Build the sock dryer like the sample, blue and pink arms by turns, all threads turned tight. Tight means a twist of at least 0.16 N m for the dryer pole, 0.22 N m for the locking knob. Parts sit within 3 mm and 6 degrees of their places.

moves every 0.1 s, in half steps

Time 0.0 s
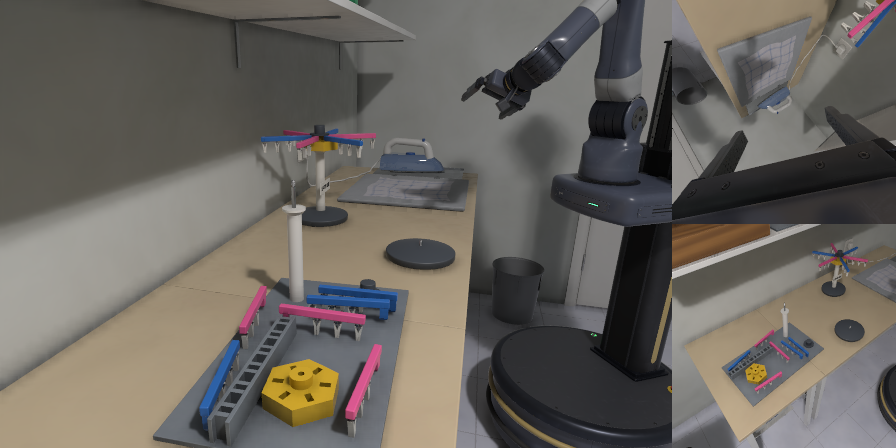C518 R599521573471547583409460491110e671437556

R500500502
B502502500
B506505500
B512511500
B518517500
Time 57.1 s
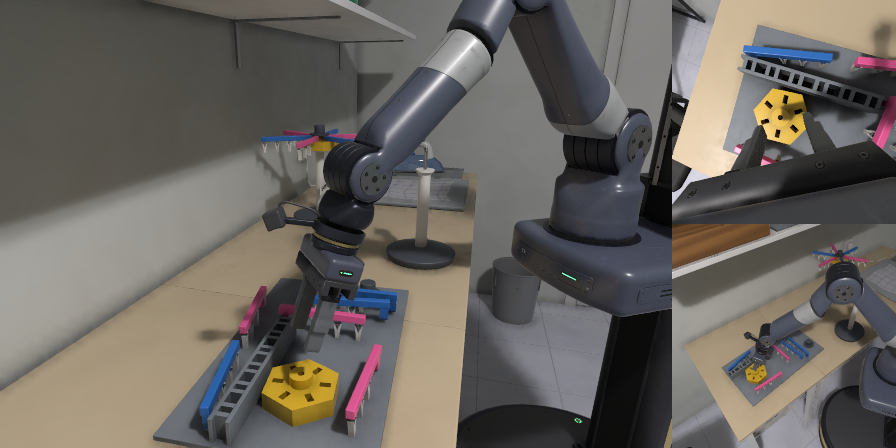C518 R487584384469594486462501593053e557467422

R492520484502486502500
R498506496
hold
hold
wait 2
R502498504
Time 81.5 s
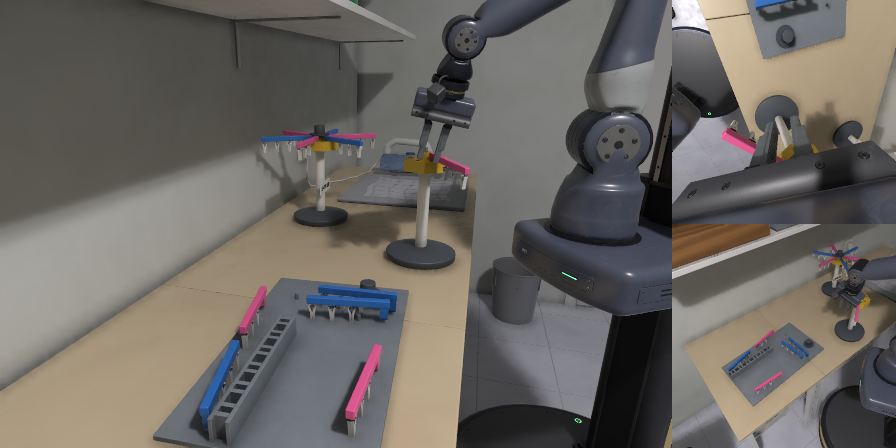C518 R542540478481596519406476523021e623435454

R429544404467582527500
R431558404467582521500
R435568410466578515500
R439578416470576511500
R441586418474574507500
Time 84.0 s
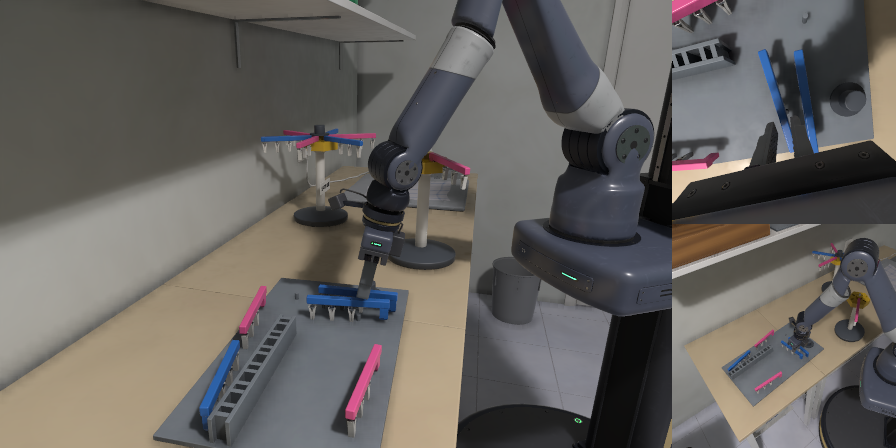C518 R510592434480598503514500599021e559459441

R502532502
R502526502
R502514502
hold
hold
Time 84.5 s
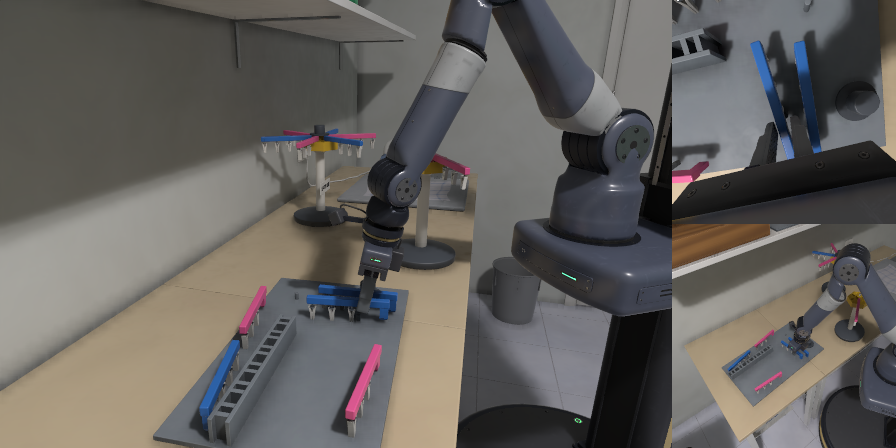C518 R510598434480598503514500599021e555463440

R502498500500500500479
hold
hold
hold
R500494502
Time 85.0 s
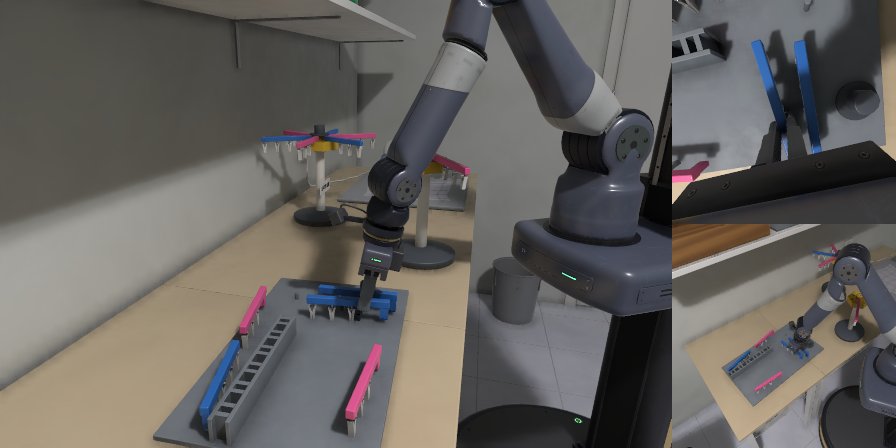C518 R510598434480598503514500599011e555463440

R500478502
R500456502
R502430502
R504408508500496502500
R509396524500488502500
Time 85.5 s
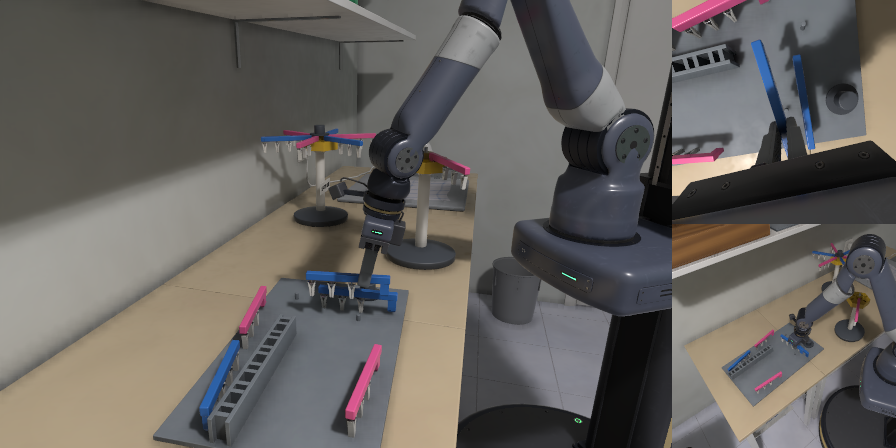C518 R510584434479598502513500599011e565453443

R513392542502482502500
R520402561504472504500
R524414577504464506500
R529428587504460506500
R531434593504456506500
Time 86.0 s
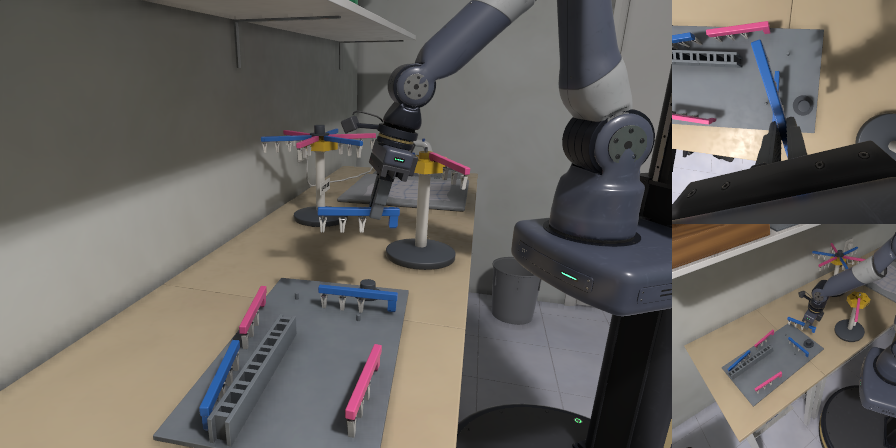C518 R516558452474597498485498599011e589440454

R531436595504454502500
R533436597504454500500
R533438595502454498500
R533440595502454494500
R537442599502456492500
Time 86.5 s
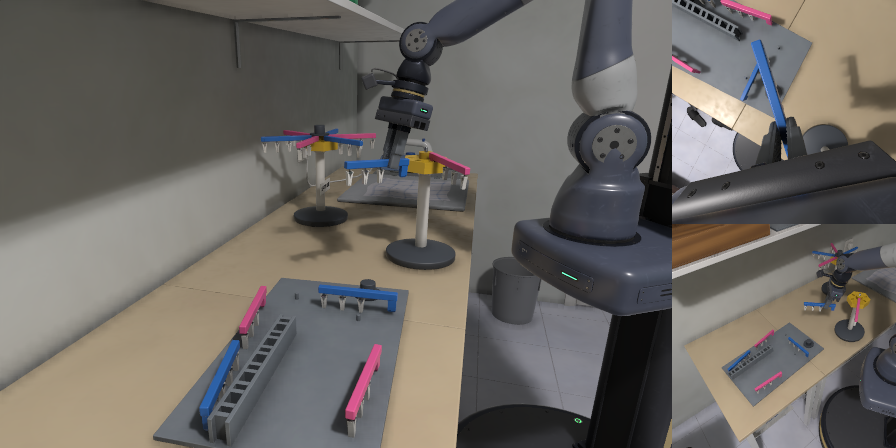C518 R525541478477597489445496584011e605436460

R541452599500458492500
R545472591498466494500
R544494579500476496500
R536508557500488498500
R525514537
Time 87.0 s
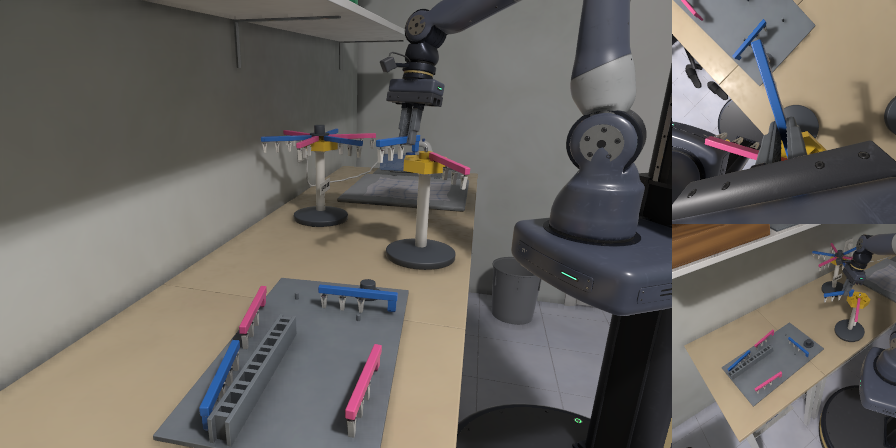C518 R537535500484597483425499566011e605437465

R513512518
hold
hold
hold
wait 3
R500500498
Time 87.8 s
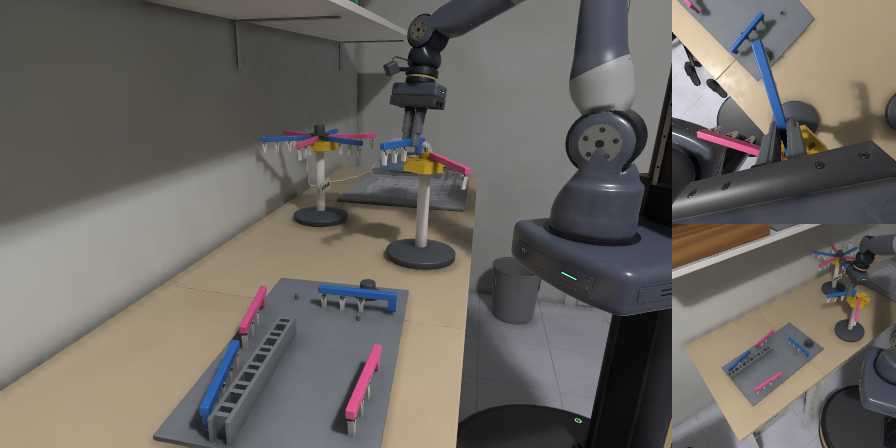C518 R538536502485597483425500566011e605437466

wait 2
R500500500
hold
R500502500
R500506502
R500510502502502500500
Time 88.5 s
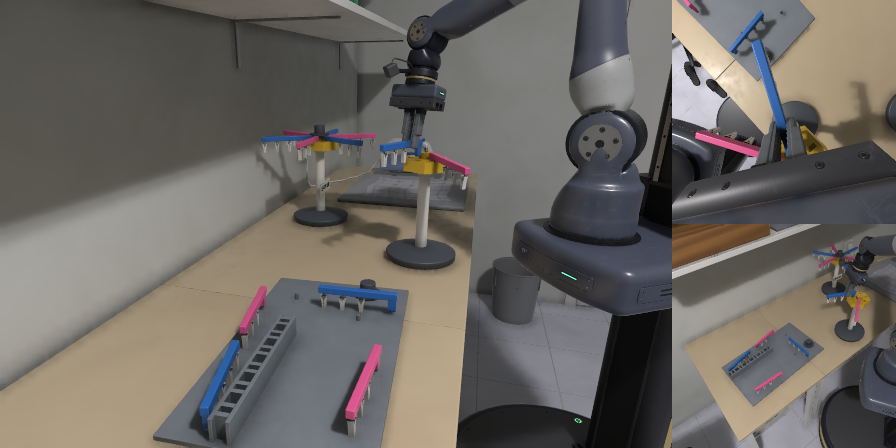C518 R538537502485597483425499566011e604437466

R500510502
R500510502500502502500
R500510502
R500510500
R500512500
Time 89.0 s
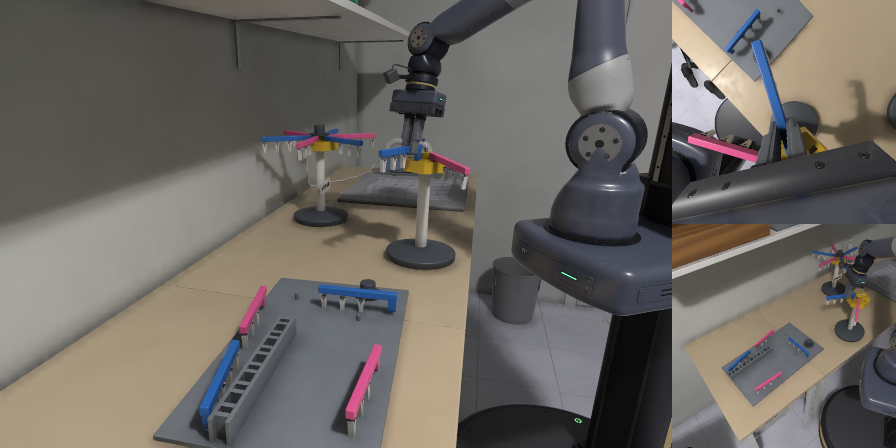C518 R538540502484597484426499567011e604437467

R500512500
R500512498500500500500
R500510498
R500510500
R500510500
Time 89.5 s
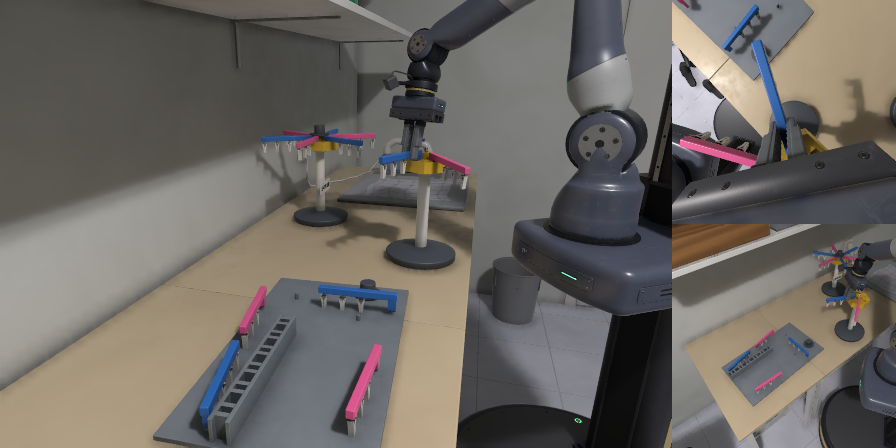C518 R538543502484597484426499567011e602438468

R500510500
R500510500
R500510500
hold
hold
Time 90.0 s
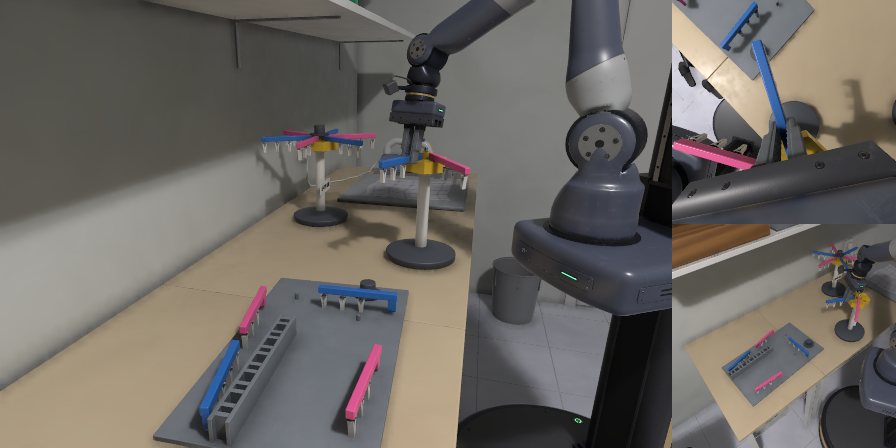C518 R538546503484597484426499567011e601438469

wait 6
R500500500500500500510
hold
hold
hold
R500488500
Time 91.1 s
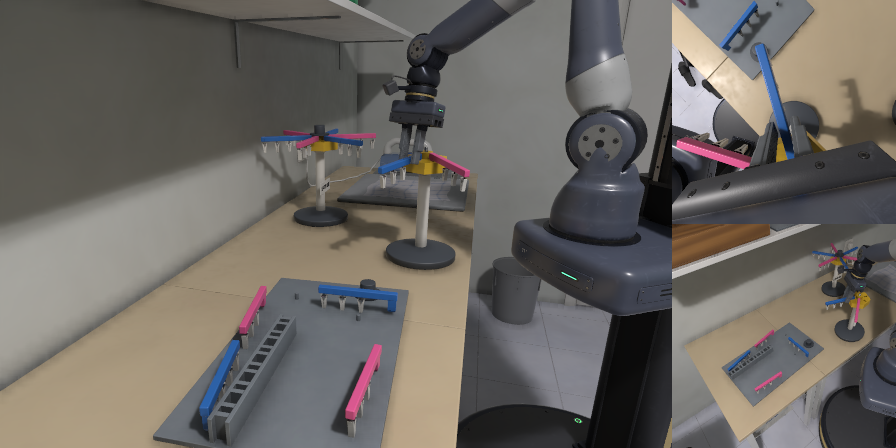C518 R538546503484597484426499567021e601438469

R500468498
R480458491500496502500
R445464476502490506500
R415480463504486508500
R397498455506482510500
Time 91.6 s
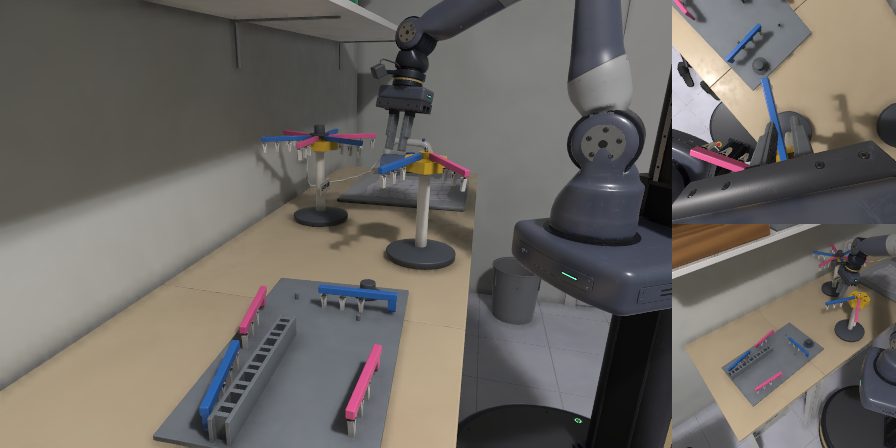C518 R527538498482597485422495562021e600438467

R390514449504480512500
R390522447504480512500
R394530443504480510500
R400538437502478508500
R410546433500478504500
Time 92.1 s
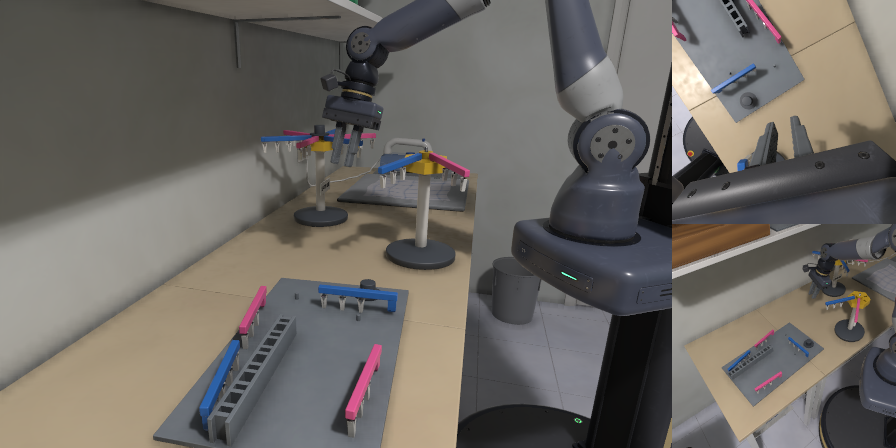C518 R498544483477596485412486546021e581444468

R418552428500480500500
R426558424498480498500
R432564420494480498500
R439568418492480496500
R447570418492480492500
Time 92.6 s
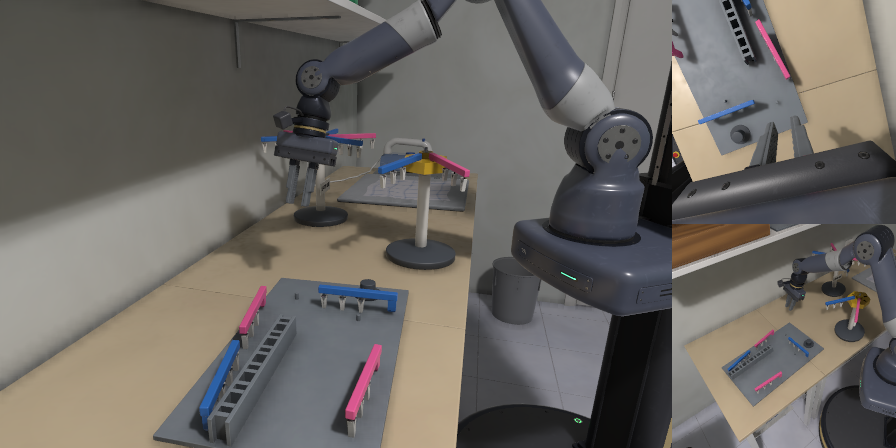C518 R479559464482596479405488530021e559458464

R451576413492480490500
R453574415490482492500
R456572419490482494500
R460566431490484494500
R470556447492488496500
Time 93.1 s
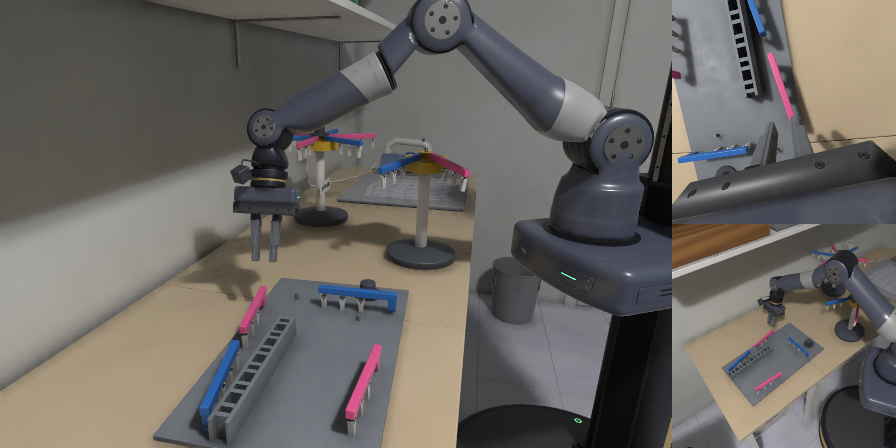C518 R464581440495595468401499512021e540480457

R483542470496494498500
R494526484
R498510496498500500500
hold
R502498502
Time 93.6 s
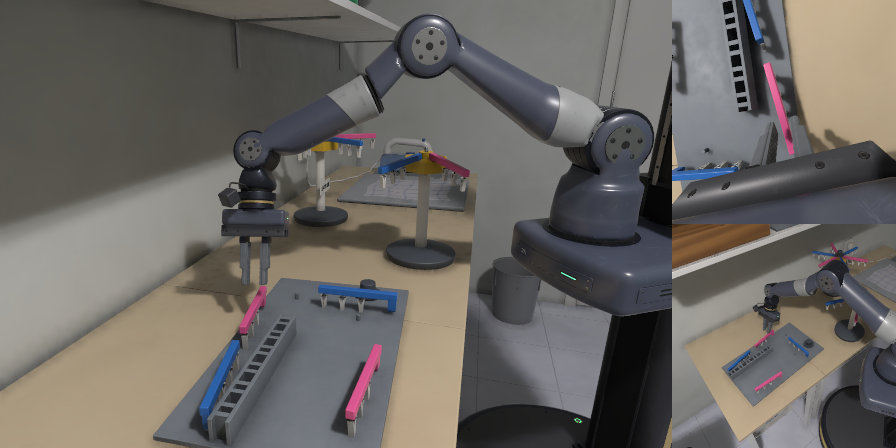C518 R462587435497594466400501509021e536488456

hold
R502506502
R502522504500498502500
R504532506
R504534504
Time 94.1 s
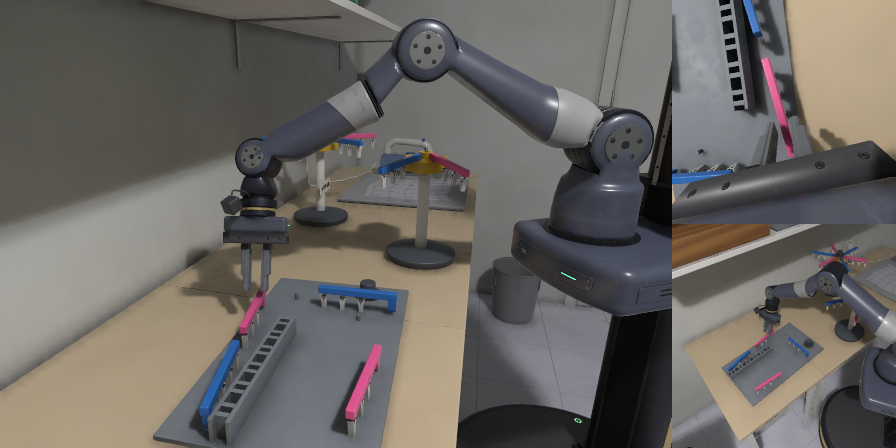C518 R462592436497594466400500508021e535490456

R502534502
R500530500
R502520500
hold
hold
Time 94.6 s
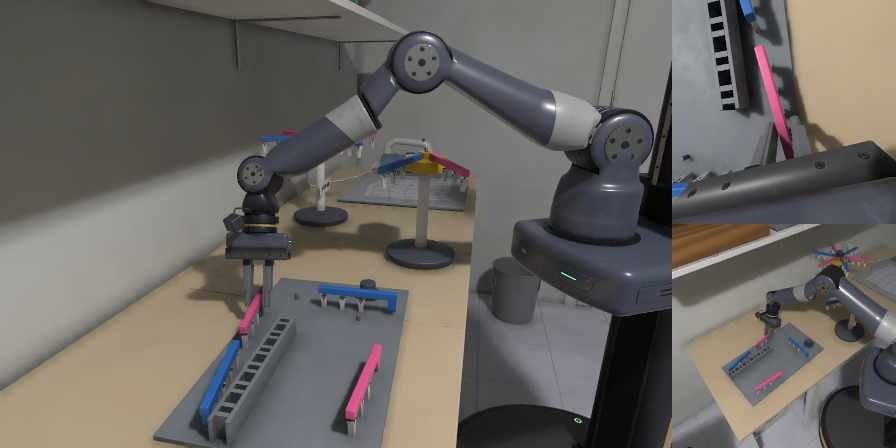C518 R462598436497594466400500508021e533494456

hold
hold
hold
R502496502
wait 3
R502498500500500500479
hold
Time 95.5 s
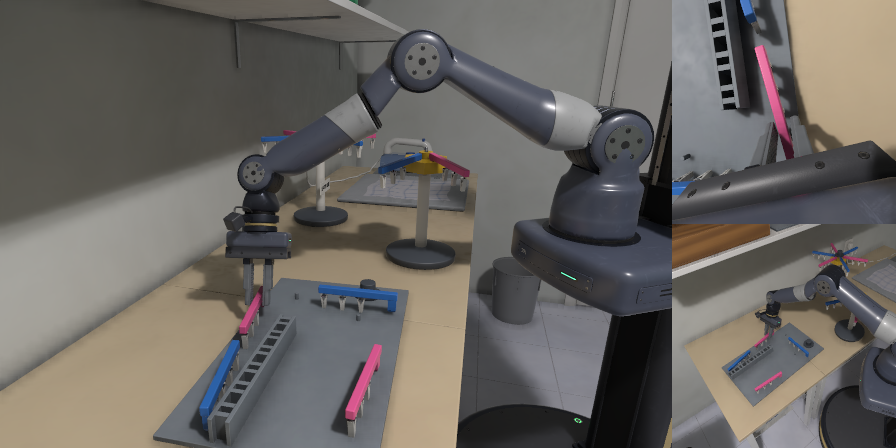C518 R462598436497594466400500508020e534493456

hold
hold
hold
hold
R502488500
R502468500
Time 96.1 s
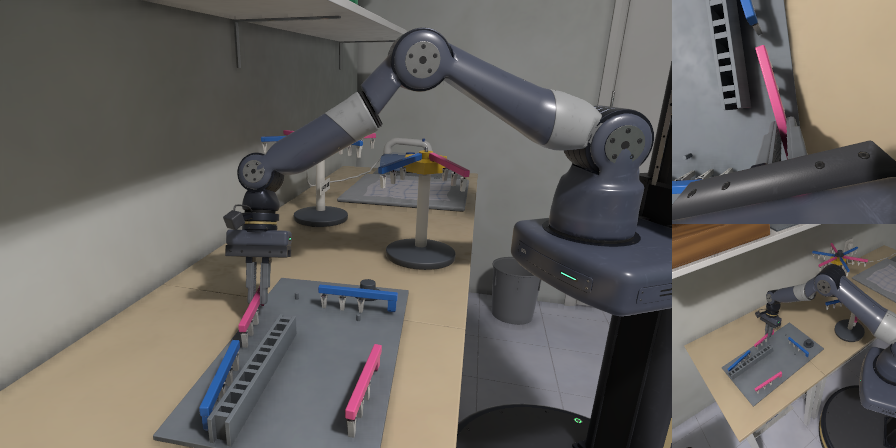C518 R462596436497594466400500508011e534493456

R502440502
R506416506502502500500
R517400520504510500500
R533398537506522498500
R548406557508534500500
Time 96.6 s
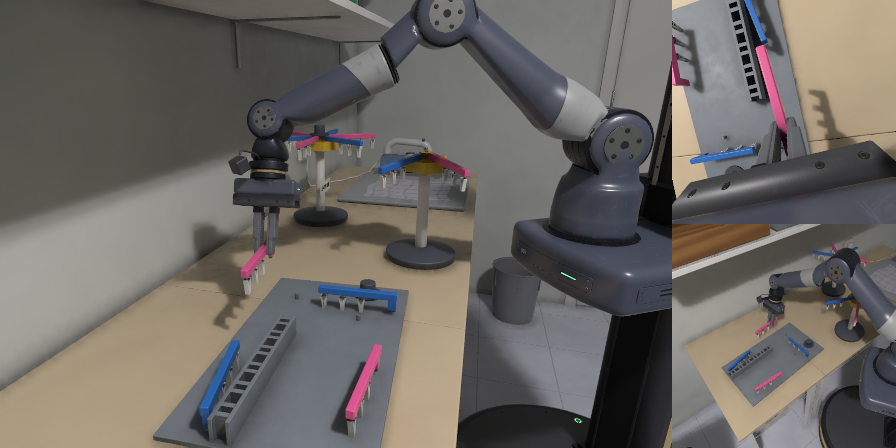C518 R467572442493595470402499520011e543476457

R558424572510542500500
R567436582510548502500
R571446586508550502500
R573452588508550504500
R573456588506552504500
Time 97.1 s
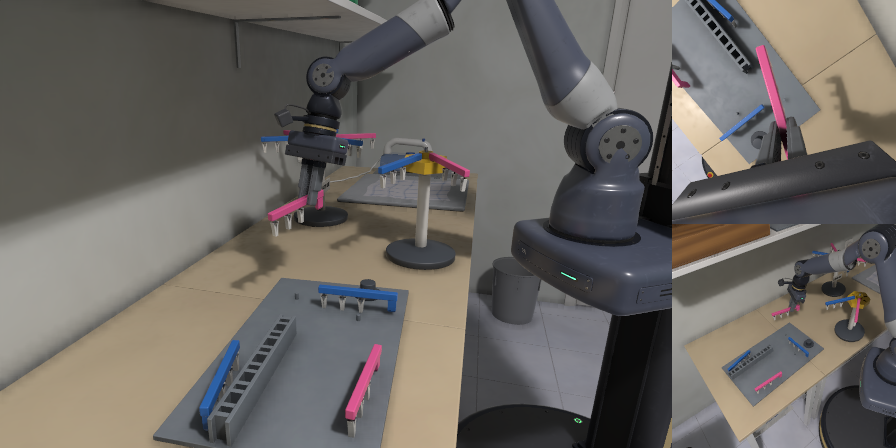C518 R486556464479596484422494562011e565453463

R575456590504554504500
R577456590502552504500
R575456588500550504500
R575456590498552506500
R575456590498552504500
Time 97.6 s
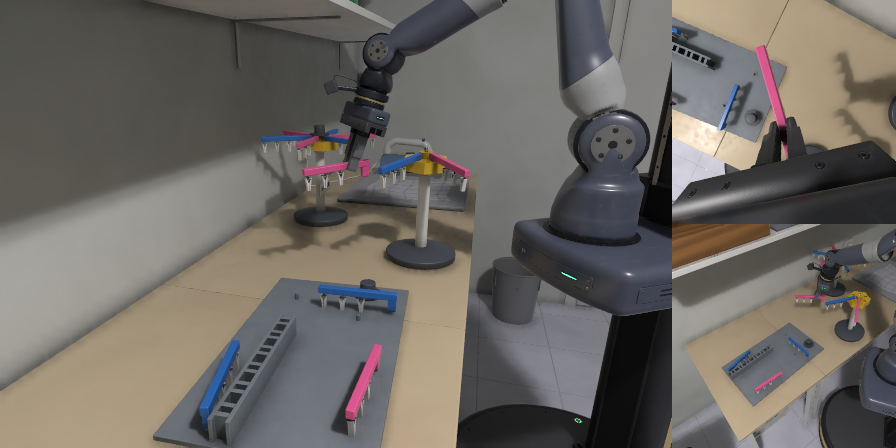C518 R507545489469595496461491592011e588441466

R575454590496552504500
R575456590494552504500
R575458588494552506500
R573466584494550506500
R566476578494544504500
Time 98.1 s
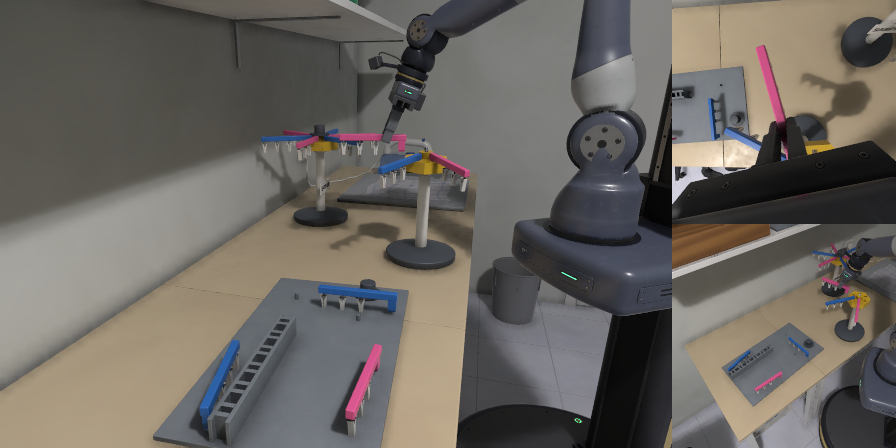C518 R527534512465593506508496600011e606436464

R550492563494534504500
R529514537496520502500
R512520516500510500500
R504512506
R500502502
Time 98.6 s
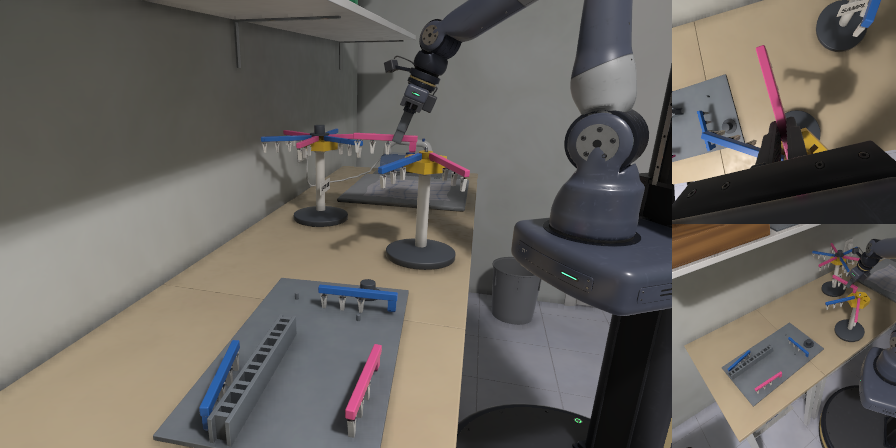C518 R533536519464593510522499597011e608436465

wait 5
R498500500
hold
hold
hold
R502502498500500502500
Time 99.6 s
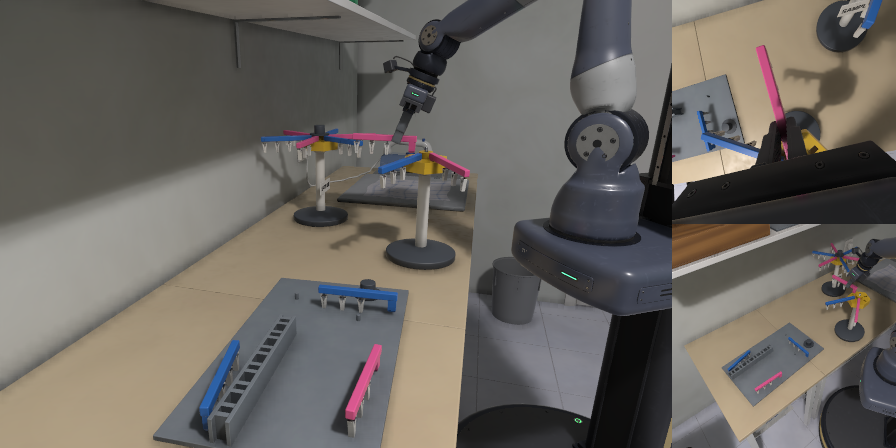C518 R533536519464593510522498598011e607436466

R500506498502500502500
R500510500504500502500
R500510500504500502500
R500510500
R500510500
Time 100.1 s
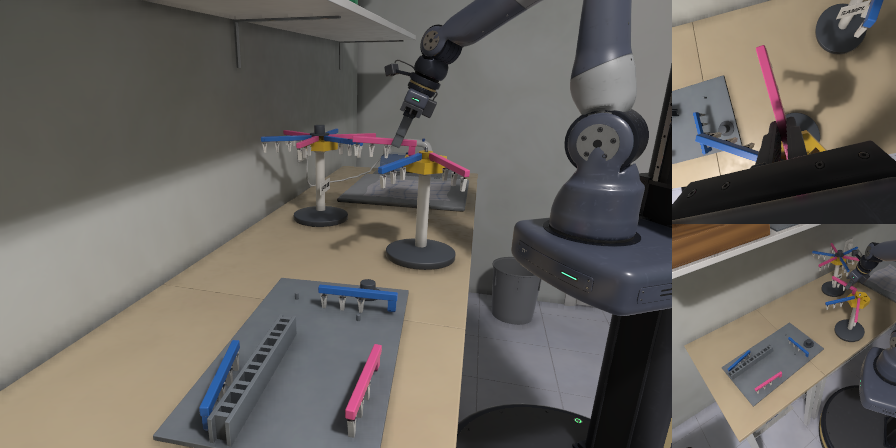C518 R533539519463592512522496597011e607436466

R500512500
R500512500
R500512500
R500510500
R500510500
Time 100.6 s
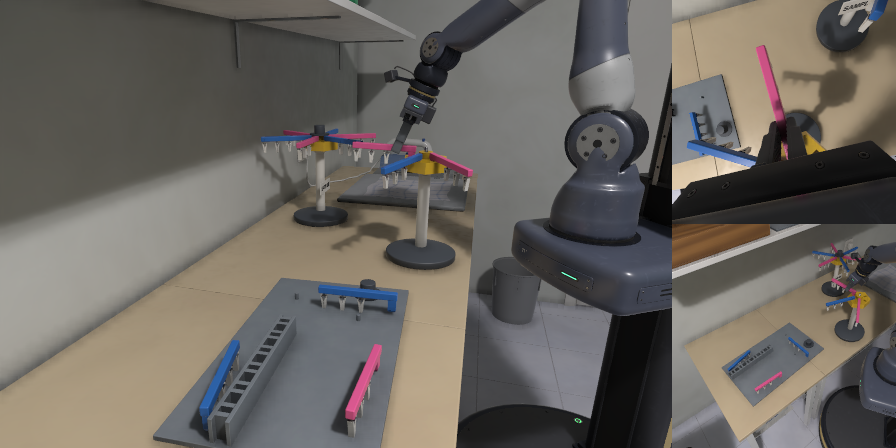C518 R533542519463592512522496597011e605437467

R500510500
R500510500
R502512500
R502512500
hold
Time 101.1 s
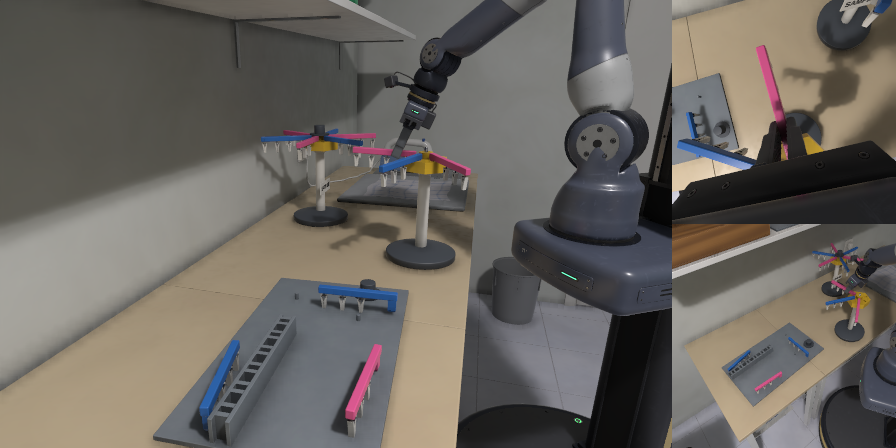C518 R533545519463592512522496597011e604437469

hold
R500500500502500500510
hold
hold
hold
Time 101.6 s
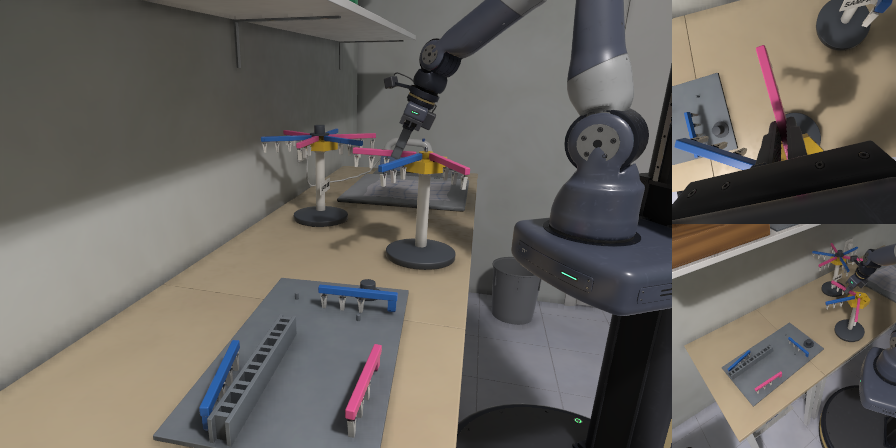C518 R533545519463592512522496597011e604437468

hold
hold
hold
R500486500
R500468500
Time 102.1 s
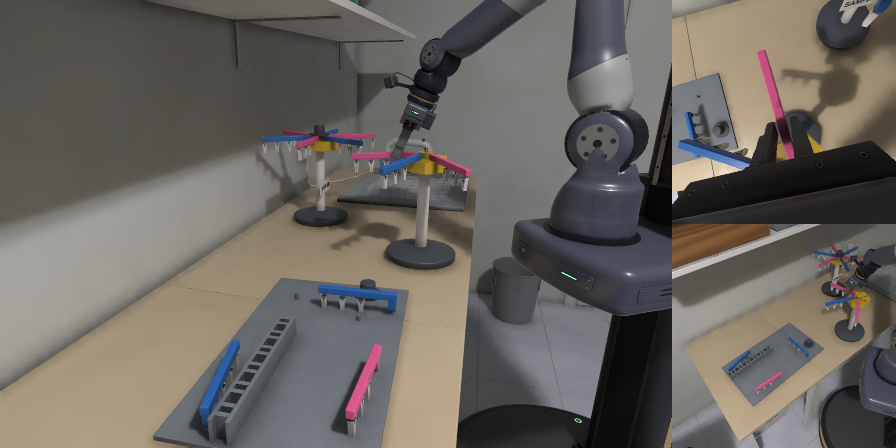C518 R533544519463592512522496597021e604437468

R501458478498500500500
R504460442498500498500
R509476410498500494500
R511498390496500492500
R507516384496502492500
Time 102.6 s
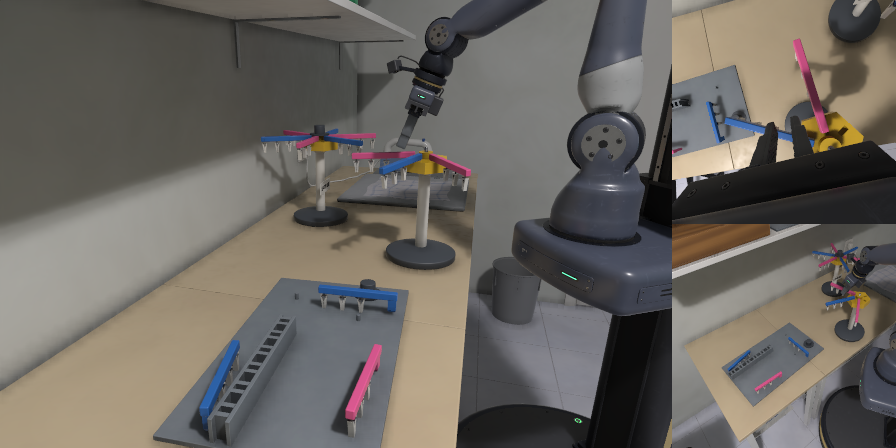C518 R534536505466593511522497597021e614435458

R501528384496502492500
R491540388496500494500
R483552394496500494500
R473560401496500494500
R465568405496500494500
